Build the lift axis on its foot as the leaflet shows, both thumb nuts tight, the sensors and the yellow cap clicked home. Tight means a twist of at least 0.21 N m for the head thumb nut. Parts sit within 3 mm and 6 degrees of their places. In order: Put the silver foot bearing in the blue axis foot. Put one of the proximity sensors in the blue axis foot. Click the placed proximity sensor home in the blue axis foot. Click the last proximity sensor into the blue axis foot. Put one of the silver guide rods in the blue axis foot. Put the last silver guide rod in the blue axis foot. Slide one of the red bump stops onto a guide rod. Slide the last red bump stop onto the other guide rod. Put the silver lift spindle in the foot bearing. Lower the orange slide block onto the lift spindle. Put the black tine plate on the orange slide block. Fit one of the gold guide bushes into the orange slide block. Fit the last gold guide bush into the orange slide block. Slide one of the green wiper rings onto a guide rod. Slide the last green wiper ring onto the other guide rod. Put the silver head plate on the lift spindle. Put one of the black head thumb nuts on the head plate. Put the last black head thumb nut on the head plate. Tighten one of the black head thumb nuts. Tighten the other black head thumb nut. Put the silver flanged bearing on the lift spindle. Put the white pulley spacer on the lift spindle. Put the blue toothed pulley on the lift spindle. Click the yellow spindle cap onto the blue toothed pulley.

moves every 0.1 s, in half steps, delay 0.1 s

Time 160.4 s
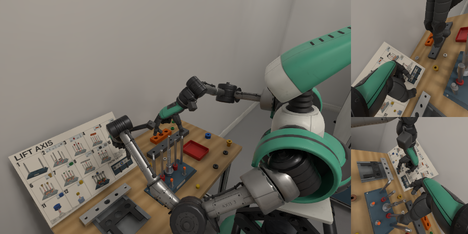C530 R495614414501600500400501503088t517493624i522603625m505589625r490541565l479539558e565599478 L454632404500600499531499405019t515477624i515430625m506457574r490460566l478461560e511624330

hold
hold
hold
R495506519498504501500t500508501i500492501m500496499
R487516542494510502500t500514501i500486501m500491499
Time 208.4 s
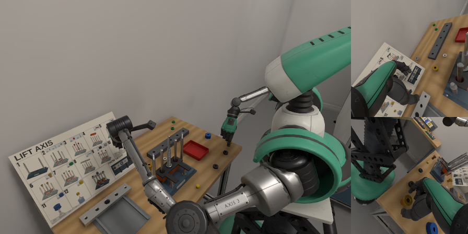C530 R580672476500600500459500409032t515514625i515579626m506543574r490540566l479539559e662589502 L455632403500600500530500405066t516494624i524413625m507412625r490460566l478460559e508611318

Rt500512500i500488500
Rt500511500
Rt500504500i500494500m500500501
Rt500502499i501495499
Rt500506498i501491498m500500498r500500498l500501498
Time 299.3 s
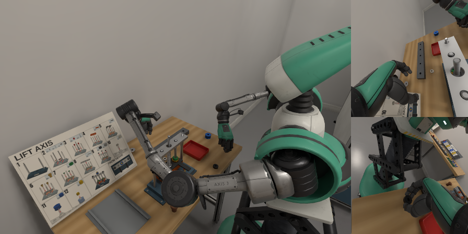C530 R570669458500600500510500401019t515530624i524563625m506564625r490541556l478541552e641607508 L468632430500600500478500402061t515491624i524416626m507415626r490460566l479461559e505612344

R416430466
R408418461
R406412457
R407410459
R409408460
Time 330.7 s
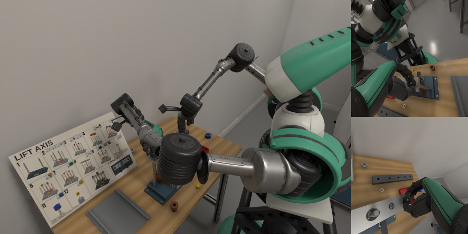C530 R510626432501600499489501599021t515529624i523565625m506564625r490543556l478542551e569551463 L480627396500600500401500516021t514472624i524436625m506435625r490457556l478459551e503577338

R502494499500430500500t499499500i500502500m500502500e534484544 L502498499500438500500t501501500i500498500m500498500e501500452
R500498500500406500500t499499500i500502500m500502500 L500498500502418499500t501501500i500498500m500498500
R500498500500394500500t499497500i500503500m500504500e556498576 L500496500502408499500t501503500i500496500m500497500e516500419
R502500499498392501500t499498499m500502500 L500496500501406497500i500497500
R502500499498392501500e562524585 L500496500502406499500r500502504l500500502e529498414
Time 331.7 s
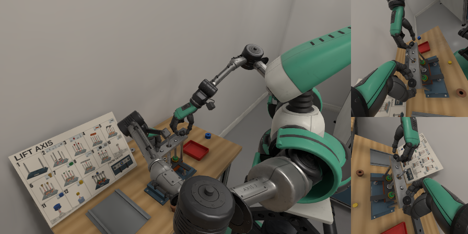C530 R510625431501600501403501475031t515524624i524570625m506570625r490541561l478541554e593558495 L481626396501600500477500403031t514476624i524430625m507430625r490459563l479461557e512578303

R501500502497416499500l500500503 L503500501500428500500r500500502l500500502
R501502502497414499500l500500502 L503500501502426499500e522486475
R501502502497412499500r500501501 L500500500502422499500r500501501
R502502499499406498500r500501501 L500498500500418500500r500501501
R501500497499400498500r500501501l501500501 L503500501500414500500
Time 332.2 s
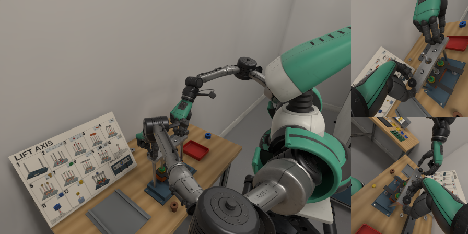C530 R510625432500600500451500413031t515524624i524570625m507570625r490540565l478540559e591574500 L481627397501600500545500411032t514476624i524430625m507430625r490459565l478461559e519575295

R499500498498396496500r500500501 L501500502500410500500
R500502500498392496500r500500501e425524440 L500500500500408500500
R499502498499392498500l500499500 L501500502500406500500e475458558
R501502497499392498500 L501500502500406500500
R501500497499402498500 L501498502500416500500e475460575
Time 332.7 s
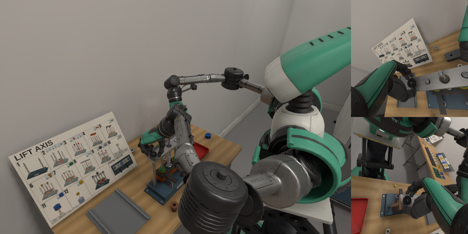C530 R510625432500600499545499411031t515524624i524570625m507570625r490540566l479539559e573583488 L481627397500600501597500474032t514476624i524430625m507430625r490460566l478460559e515568303

R501502497501420497500 L503500501499430498500
R502500499504448498500 L502500499497454499500
R502500499504476498500
hold
hold
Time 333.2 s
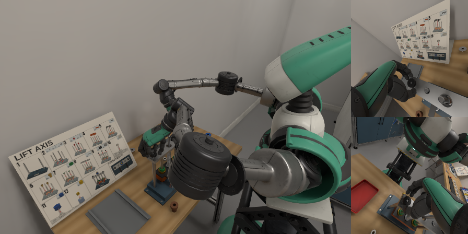C530 R510625432501600499583499444031t515524624i524570625m507570625r490540566l479539559e562584474 L481627397500600500599500517032t514476624i524430625m507430625r490460566l478460559e511562317

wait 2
R500502500
R499504498
hold
R500500500
hold
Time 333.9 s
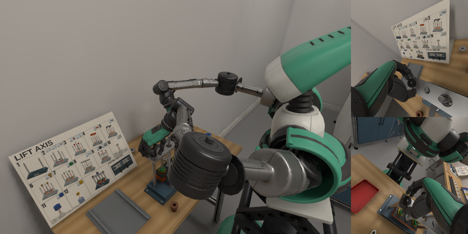C530 R510626431501600500583499444031t515524624i524570625m507570625r490540566l479539559e562584473 L481627397500600500599500517032t514476624i524430625m507430625r490460566l478460559e511562317

hold
R500498500500502500500t500505500i500495500m500496500 Lt501495500i500504500m500504500
R500498500500506500500 L500500500500504500500
R500500500498508501500i500495500m500496500 L500500500500506500500i500504500m500504500
R502500499500510500500t500501500i500499500m500501500e506494508 L502500499500508500500t500496500i500504500m500505500
R502500499500520500500t501511497i499496499m499496499r500500499 L502498499500518500500t500493498m500503499
R502498499501534502500t503524492i499490497m499490496r500500497l501501498 L502498499500530500500t502480493i499508497m499509496r500500498l500500498
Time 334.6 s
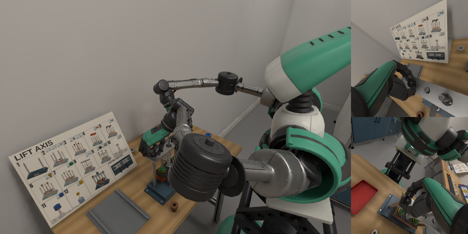C530 R510626432501600499580499440024t515526625i524565625m507566625r490540566l479539559e563583475 L481627397500600500599500513023t515472624i524434625m506434625r490460566l478460559e511562316

R502498499501558502500t504534485i498484494m499485493 L500498500500550500500t503469487i498514495m499514493r500500497e515516453
R502498499500586500500t505533486r500500497l501500497e550496568 L500498500500574500500i498514495r500500497l501500497
R502496499498604501500i497484494m500486494r500500497l500500498 L499496498501590502500t503468487i498515495m500515494r500500497
R502496499499608503500r500500497l500500498 L499496498501594502500r500500497l501499498
R502496499499608503500t505530488i497486495m500487495r500500497l500500498e578478567 L500496500501592502500t502470487m500514494r500500497l500499498e523532451
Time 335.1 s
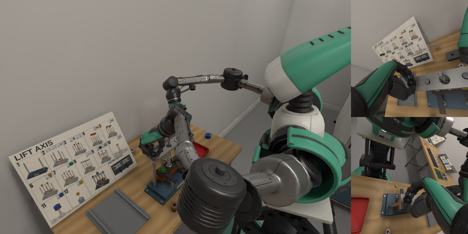C530 R510626432501600500529500404019t513530624i524563625m506564624r490540562l479539556e573583489 L481627397501600499592499460019t516470624i524436625m506435624r490460562l479460556e515569302

R502496499499606503500t505527490i498487496m499488496r500500497l500501498 L498496501501590502500t502472489i497514496m499513495r500500497l500500498
R500496500499602503500t505524492i498489497m499490497l500501498e565456536 L498496501503588501500t502476491i498511496m499511495l500500498
R499496498499596503500t505521493i498490497r500501498l500501498e551438518 L497496499502582499500t501478492i498510497m500510496r500499498l500499498
R499496498499590503500t505519494i498490497m500492497r500501498l500501498e539422499 L497496499502578499500t501480493m500509497r500499498l500499498
R499496498498586501500t504517495i499491497m500493497 L498496501502576499500t501482494i498509497
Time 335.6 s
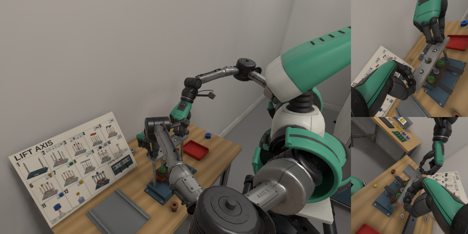C530 R510626431501600500439501421019t514529624i523564625m505564625r490540558l479541553e591573500 L481627396500600499533499406020t516470624i524436625m506435625r490460558l479459553e518575295

R497496499500584500500t503516496i499492498m500494498r499501499l500501499 L498494501502574499500t500482494m500508497r499499499l500499499
R499496498501586502500t503516496 L498496501500574500500t500483494
R499496498501588502500t503517495r500502499 L500496500500576500500t499482494r500499499e470498547
R497496499501592502500t503516495 L500496500500580500500t499480493i499511497m500509496r500498499
R497496499500600500500t503515496i499493498 L500496500500586500500t500478492m500511495
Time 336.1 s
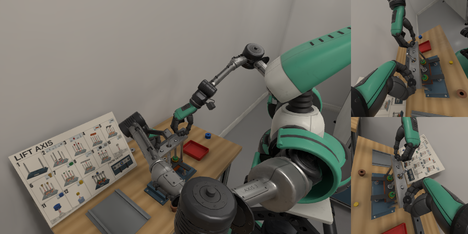C530 R510626431501600499401501488020t514529624i524564625m505564625r490542556l478542551e593555493 L481627396500600500465500406020t516470624i523435625m506435625r490458557l478458551e512577304

R497496499502606499500t503514496m501495497 L500496500500592500500i498512496e466500579
R497496499502608499500 L503496501500594500500
R499496498503610501500t503514496i499494498m500495498e439480411 L503498501498594501500
R500498500502610499500t504515496 L503498501498594501500i498511497m500511496
R502498499502606499500t504517495i498493498m500493498 L503498501497592499500e487498583
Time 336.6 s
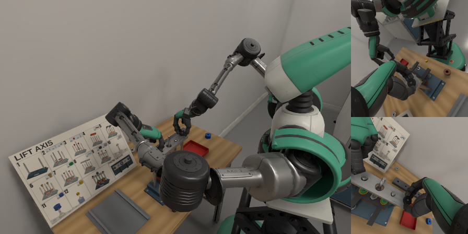C530 R510626432500600498433501574020t513528624i524563625m506564625r490543556l478542551e579548475 L480627396500600501407500462020t515470624i523436625m506435625r490457556l478458551e504578324

R502498499502590499500m500493497e457514438 L503498501497578499500
R502498499501568497500i498492497 L504498500496558502500
R502496499501538497500 L504498498496532502500
L504498498497512499500
Rt504519494 Lt501479493i499509497m499510496
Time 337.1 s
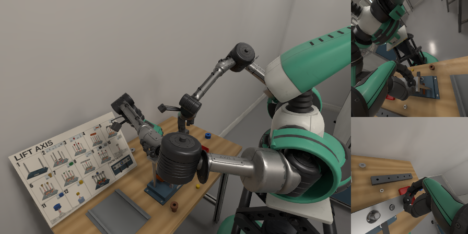C530 R510627432500600499497501600020t514529624i523563625m506564625r490543556l478542551e569550461 L480627396500600501402500522020t515470624i523436625m506435625r490457556l478458551e503577338

Rt505520494i499491497m500492497 Lt501480493m499509496
Rt505521493
Ri499490497
R502496499
R502494499
Rt504519494
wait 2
R503494501500492500500t502513497i498493498m500494498 L504498500500494500500t501485496i499506498m500506498
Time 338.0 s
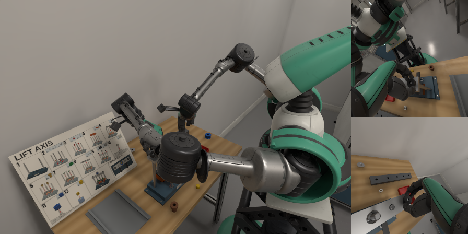C530 R510626431501600500498500600020t515529624i524564625m506564625r490543556l478542551e568551461 L480627396501600500403501523020t514471624i524437625m505436625r490457556l478458551e503577338

R502494499500482500500t501504499i499498499m500498499 L504498498500484500500t500495499i500502499m500502499
R502494499500470500500t500499500i500501500m500501500 L504498498500474500500t500501500i500499500m500499500
R502496499500456500500i501501500m500502500 L503498501500462500500t501501500i500498500m500499500e503494475
R502496499498430501500t499499500i500501500m500502500e535482542 L502498499500440500500t501501500i500498500m500498500
R501498497498406501500t499499500i500502500m500502500 L502498499500418500500t501502500i500497500m500497500
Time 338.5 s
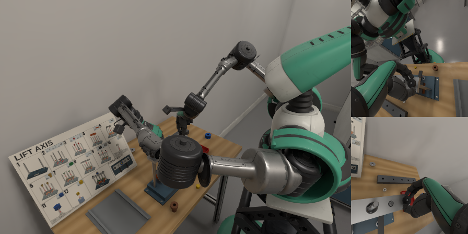C530 R510626431501600500470501595024t515527624i524566625m506566625r490543556l478542551e571549465 L480627396500600500400500499024t513473624i524435625m506434625r490457556l478458551e503577335

R502498499500394500500t499497500i500504500m500503500 L500496500500408500500t501503500i500497500m500497500
R502500499500392500500i500503500e559512584 L500496500502406499500e523500415
R500500500500392500500t500498500i500502500r500499502l500499502 L500496500502406499500r500502504l501502502
R502500499500392500500r500499504l501498503e559532579 L500498500502406499500i500499500m500499500r500501503l500501503
R503500501498398501500r500497505l501498506 L500498500502410499500m501499500r500502507l501502505
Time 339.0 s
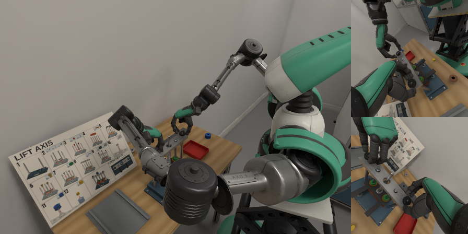C530 R510625431501600500404501529030t514524624i524569625m506570625r490542557l478541552e585550484 L480627396500600499435500424030t514476624i524431625m506431625r490458558l479459552e507577315

R503500501498404501500r500499506l500500504 L500498500502416499500l500501504
R503502501497408499500l500500503e521532530 L500498500502422499500t501500500i500499500r500500504e534494447
R501502502497412499500t501500500r499501503l500500502e511560537 L500498500502426499500r500500502l500500502
R501498502498416501500r500500502 L502498499501426502500r500500502
R502502504497414499500r500500502 L500498500501424502500l500500502
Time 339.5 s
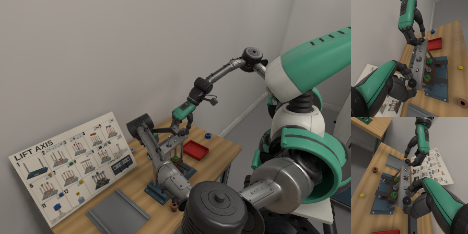C530 R510625431501600500416501446030t515524624i524569625m506570625r490541564l478540558e594562498 L481627396501600500504500400031t515476624i524430625m507430625r490459564l478460558e515576299

R501502502497412499500l500499501 L502500499500424500500
R500502500499406498500r500500501 L502500499502420499500r500500501
R502502499499400498500 L501500502500414500500l501501501
R502502499499396498500e431536455 L501500502500410500500e490468528
R500502500499394498500 L501500502500408500500
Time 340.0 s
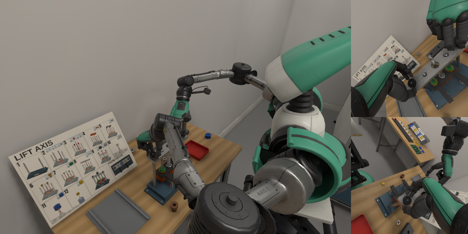C530 R510625432500600500487500401030t515524624i524569625m506570625r490540566l478539559e584580498 L481627397500600500571500429031t515476624i524430625m507430625r490459566l479461560e519573296

R499500498499392498500e421514427 L500500500500406500500e475456560
R501502497499390498500 L500500500499406498500
R501502497501402497500e438498420 L500500500499414498500
R501502497504420498500 L503500501499430498500e482468571
R500500500504448498500 L503498501498454501500
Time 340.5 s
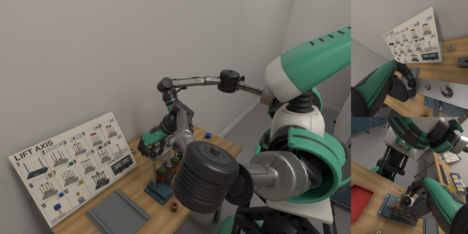C530 R510625431500600498572499431030t515524624i524569625m506570625r490540566l478539559e566583480 L481627397500600501600499503031t515476624i524430625m507430625r490459566l479461560e513563311

R500498500502478499500 L503498501498480501500
R502500499
hold
R500500500502500499500
hold
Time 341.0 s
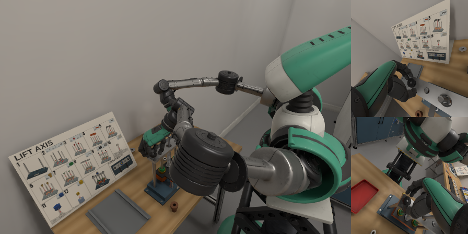C530 R510625431501600499583499444031t515524624i524569625m506570625r490540566l478539559e562583474 L481627397500600501598500517031t515476624i524430625m507430625r490459566l479461560e512560317

Rt500504500i499497500m500497500 Lt500497500i500502500m500503500
R500500500500504500500t500505500i499495500m500495500 L500500500500502500500t500495500i500503500m500504500
R500500500500506500500t500505500i500495500m500495500 L500500500500506500500m500504500
R502500499500510500500t500502500i500500499m499500500 L501500497500508500500t500496500i500503500m500504500
R502500499500514500500t501510497i500497499m500497498r500500499l501500499 L502498499500512500500t500501500i500503500m500499500
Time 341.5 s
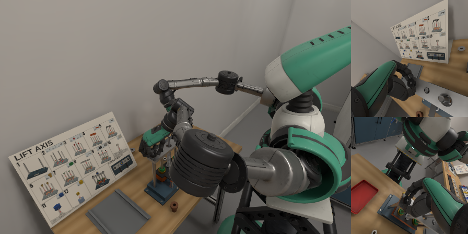C530 R510625432501600499581499441023t515526625i524565625m506565625r490540566l478539559e562583474 L481627397500600500599500515025t515472624i524433625m507433625r490459566l479461560e512560317

R502498499500526500500t502522493i499492497m500492496r500500497l501501497 L500498500500524500500i500503501
R502498499501544502500t504532487i498486496m500487494 L500498500500540500500t500493499i499501500m500504499
R504498498501572502500t504533486i498486495m499486494r500500497l501500497e543496560 L501498497500562500500t501480495i499507498m499510497r500500497l500500498
R504496498500596500500t505533486i498485495m499485494r500500497l500500498 L501498497498582501500t502472490i498510496m499514495l501500497
R504496498498608501500l500500498e575490579 L501498497499592503500t502472489i499511496m499514495r500500497e528538432
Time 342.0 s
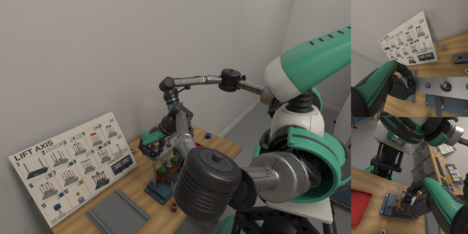C530 R510626432500600500548500412019t514530624i524563624m506564624r490540562l479540556e568583482 L481627397501600500597499476020t517470624i523436625m506435625r490459565l479461559e514564308

R504496498498610501500t505531487i497486495r500500497l500500498 L499498498501594502500t501472488i498511496m500514494r500500497l501499497
R504496498499608503500t505529489i497488496m499487495l500501498e577470559 L497496499503592501500t500473489r500500497
R502496499499604503500t505525491i498490497m500489496r500501497l500501498 L497496499502590499500t499475490m500513494r500500497l500500498
R502496499499598503500t504523492i499491497m500490496l500501498 L497496499503584501500t499476491i499510497m500512495r500500497l500500498
R500496500498594501500t504520493m500491496r499501498e547430508 L497496499503580501500t499478492m500511495l500500498e498512496
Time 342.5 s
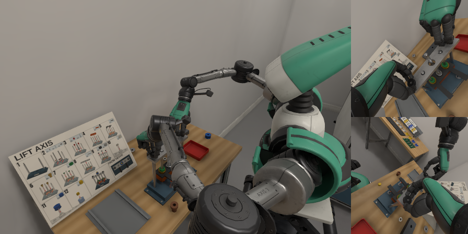C530 R510626432501600500454500411019t514530624i524564625m506564625r490541558l479541553e587577499 L481627397501600499547499412019t517470624i523436625m506435625r490460560l479461555e519574296

R499496498498590501500t503519494i498492498m500491497l500501499 L497496499502578499500t498479492i499509497m500510496r500499497l500499498e484518513
R499494498501586502500t503518495m500492497r499501499l500501499 L498496501500574500500t498480493i499508498l500499498
R499494498501584502500t502519494i498491497m500491497 L498496501500574500500t497481493m500510496
R499496498501586502500r500501499 L498496501502576499500r499499499l500499499
R499496498501590502500 L498496501502578499500e470498552
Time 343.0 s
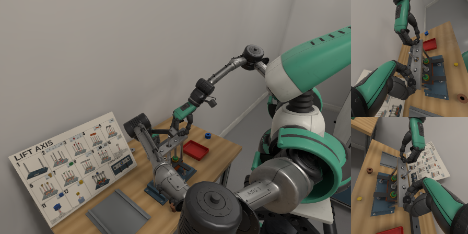C530 R510626431501600499404501472020t515529624i524564625m506565625r490542557l478542551e594559496 L481627396500600499479499402020t517470624i524435625m506435625r490459557l479459552e514578300

R499496498501596502500 L498496501500582500500
R499496498501604502500 L500496500500588500500t497480493r500499499l500499499
R497496499503608501500 L501496502500592500500
R499496498503608501500e439476413 L501496502500594500500t498480493i499509497m500512495r500499499e472496588
R500496500503608501500t503521493i499490497m499491496r500501499 L501498502498594501500
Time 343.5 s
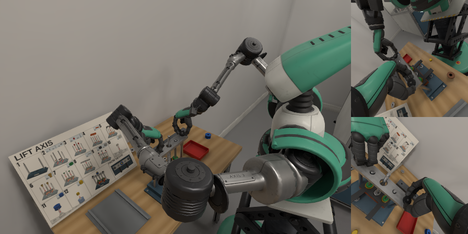C530 R510626431501600499420501560020t514529624i524564625m506564625r490542556l478542551e583548481 L480627396500600501415500447020t515469624i524436625m506434625r490458556l478458551e506579317

R500496500502610499500e445500415 L503498503498594501500e485488589
R502496499502598499500 L503498503498586501500
R503496501502580499500 L503498501498570501500t500478492m499512495
R503496501500554500500i498490497 L503498501497546499500
hold
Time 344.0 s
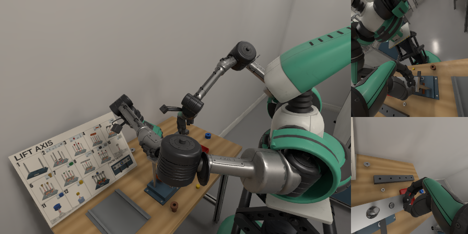C530 R510626431501600499493501600019t515529624i524564625m505564625r490543556l478542551e570549462 L480627396500600501402500518020t515470624i524437624m507435625r490457556l478458550e503577336

L504496500498506501500
Lt501477492
Rt502517495i498492498m500493497 L504498500t502478492
R502496499500496500500t501508498i499496499m500496499 L504498500500496500500t501489497i499504499m500506498
R502496499500488500500t500500499i501500500m500500501 L504498500500488500500t499500500i500499500m500500501e501494493
